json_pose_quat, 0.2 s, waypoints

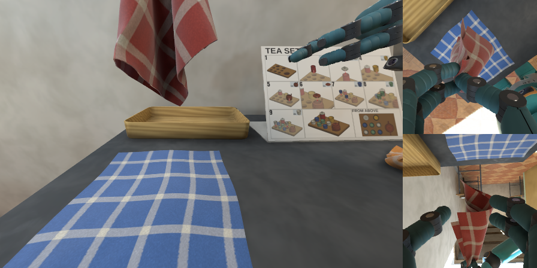R 427 -170 1010, 0 91 -41, -100 0 0, 44, tips 0 -31 146, 12 30 147, -12 30 147. L 423 24 1172, 0 0 -100, -69 -72 0, 0, tips 0 -8 140, 12 -19 144, -12 -17 145. Base. Head 0 23. Camera 192 0 975, 92 0 -39, 0 -100 0
{"right": {"position": [0.427, -0.170, 1.010], "rotation": [0.382, -0.595, 0.594, 0.384], "gripper": 0.044, "thumb": [0.000, -0.031, 0.146], "index": [0.012, 0.030, 0.147], "middle": [-0.012, 0.030, 0.147]}, "left": {"position": [0.423, 0.024, 1.172], "rotation": [0.001, 0.928, -0.374, -0.001], "gripper": 0.000, "thumb": [0.000, -0.008, 0.140], "index": [0.012, -0.019, 0.144], "middle": [-0.012, -0.017, 0.145]}, "base": [0.000, 0.000, 0.000], "head": [0.000, 0.399]}

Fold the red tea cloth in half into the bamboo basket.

{"right": {"position": [0.424, -0.173, 1.010], "rotation": [0.395, -0.587, 0.585, 0.397], "middle": [-0.012, 0.031, 0.147]}, "left": {"position": [0.418, 0.020, 1.174], "rotation": [0.001, 0.899, -0.437, -0.001], "thumb": [0.000, -0.023, 0.129], "index": [0.012, -0.006, 0.139], "middle": [-0.012, 0.002, 0.138]}, "head": [0.000, 0.400]}
